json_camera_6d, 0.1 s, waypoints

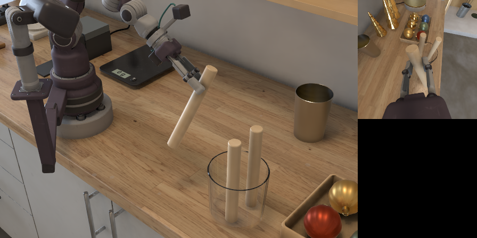R 40 -69 965, 68 74 0, -35 32 -88, 23. Camera 738, -3 -82 -57
{"arm": {"position": [0.040, -0.069, 0.965], "rotation": [0.648, -0.597, -0.472, -0.350, 0.317, -0.881], "gripper": 0.023}}

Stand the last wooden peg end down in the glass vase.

{"arm": {"position": [0.057, -0.071, 0.926], "rotation": [0.478, -0.636, -0.606, -0.505, 0.365, -0.782], "gripper": 0.000}}
